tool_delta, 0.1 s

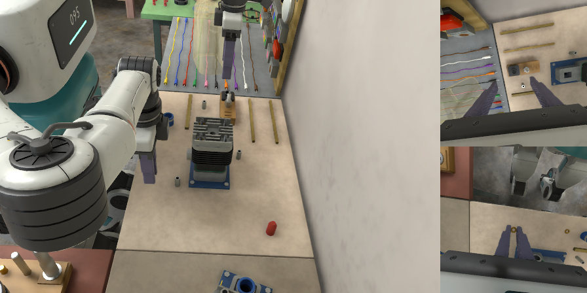R -109 575 478, 1 100 0, 1 0 100, 15. L 60 505 839, 0 100 0, -2 0 -100, 86. Base. Camera 644, 6 70 71, 100 -8 0

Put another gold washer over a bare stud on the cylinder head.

R483506453500500500491 L500500500 B500500500
